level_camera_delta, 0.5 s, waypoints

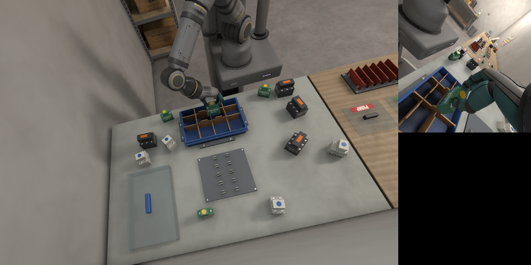R -52 617 452, 0 100 0, 99 0 17, 23, tips 13 21 104, 17 56 105, 4 56 105. Base. Camera 773, -15 87 46, 99 17 0

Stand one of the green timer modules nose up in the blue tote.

R440519552501498500486t502520494i500487496m500493497
